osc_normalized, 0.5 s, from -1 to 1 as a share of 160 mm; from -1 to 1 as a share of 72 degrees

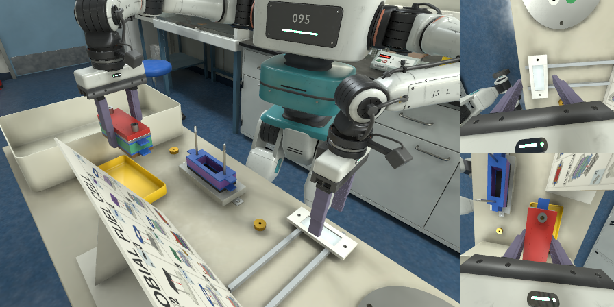R 582 -221 152, 0 0 -100, 98 -18 0, 54. L 469 236 61, 0 0 -100, 99 -17 0, 82. Base. Camera 930 305 499, -69 -46 -56, -56 83 1

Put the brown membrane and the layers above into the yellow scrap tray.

[0.090, -0.109, -0.450, 0.001, 0.004, 0.027, 0.41, 0.001, 0.003, -0.001, 0.000, 0.000, -0.055, -0.29, 0.000, 0.000, 0.000]
